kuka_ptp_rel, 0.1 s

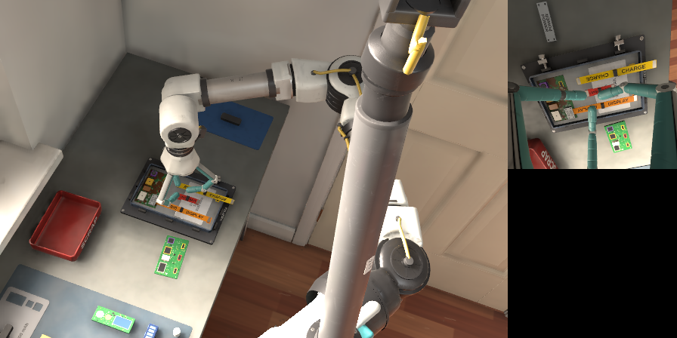R joints 114 34 -108 94 -80 80 68, 562 -87 800, -2 -2 -100, -98 18 2, 22, tips 0 -17 167, 15 8 167, -15 9 167. Torso joints 206. Camera -29 344 2037, 37 -42 -83, -62 -77 11

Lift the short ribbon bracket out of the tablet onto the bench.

PTP_REL {A1 -0.13, A2 -1.33, A3 0.01, A4 -1.32, A5 0.32, A6 -0.26, A7 6.99}
GRIP(22.1)
